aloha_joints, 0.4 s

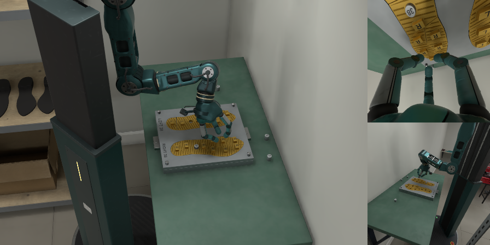R joints 49 -5 111 -33 -112 -48, 237 -277 98, 21 -34 -92, 97 -4 24, 25, tips 0 -20 152, 18 11 152, -18 10 152. Torso joints 844. Base. Camera -732 -1008 1339, 52 49 -70, 68 -73 0
[0.849, -0.081, 1.938, -0.571, -1.947, -0.836, 0.17, 0.000, -0.020, 0.152, 0.018, 0.011, 0.152, -0.018, 0.010, 0.152, 0.844, 0.000, 0.000, 0.000]

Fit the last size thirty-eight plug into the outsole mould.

[0.854, 0.194, 1.559, -0.714, -1.701, -1.579, 0.17, 0.000, -0.021, 0.152, 0.019, 0.011, 0.152, -0.018, 0.010, 0.152, 0.844, 0.000, 0.000, 0.001]
